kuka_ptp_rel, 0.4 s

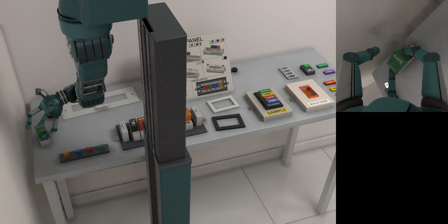R joints 85 25 41 80 -92 66, 317 -364 64, 66 13 -74, -73 -14 -67, 66, tips 0 -41 153, 36 21 152, -36 21 153. Torso joints 834. Base. Camera 140 968 1159, -21 -74 -64, -96 28 -2

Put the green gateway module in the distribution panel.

PTP_REL {A1 -0.03, A2 -0.04, A3 0.08, A4 0.00, A5 0.03, A6 0.04}
GRIP(50.1)
SET_thumb({thumb_x 0.0, thumb_y 6.3, thumb_z 0.0})
SET_index({index_x -5.1, index_y -3.4, index_z 0.0})
SET_middle({middle_x 5.2, middle_y -3.5, middle_z 0.0})
